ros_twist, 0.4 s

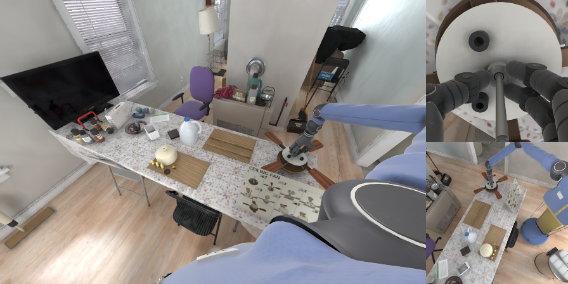R 514 -864 880, 0 1 -100, 18 98 1, 15, tips 0 -19 175, 15 19 177, -15 19 177. Base. Head -23 46. Camera 126 -41 1699, 64 -27 -72, -39 -92 0

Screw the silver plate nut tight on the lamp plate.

twist: {linear: {x: -0.006, y: 0.003, z: -0.002}, angular: {x: 0.00, y: 0.01, z: -1.79}}
gripper: {position: 0.011}
thumb: {thumb_x: 0.000, thumb_y: 0.000, thumb_z: 0.000}
index: {index_x: 0.000, index_y: 0.000, index_z: 0.000}
middle: {middle_x: 0.000, middle_y: 0.000, middle_z: 0.000}
cmd_vel: {linear: {x: 0.000, y: 0.000}, angular: {z: 0.000}}
head: {pan: 0.00, tilt: 0.00}
